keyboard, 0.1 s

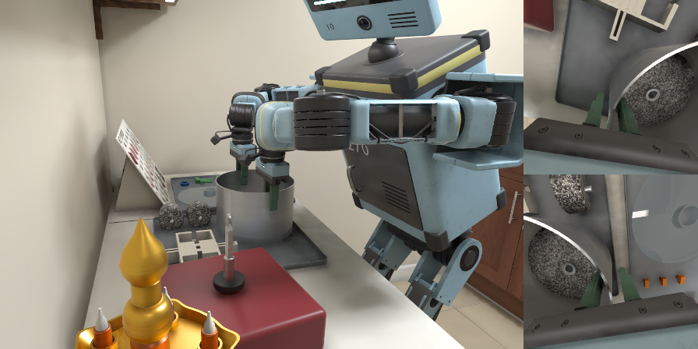R -57 358 1149, 0 100 -1, -38 1 92, 30. L 31 359 936, 0 100 0, -39 0 92, 24. Base. Camera 1261, 1 28 96, 100 -2 0

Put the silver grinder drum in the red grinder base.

R> x30 L> x24
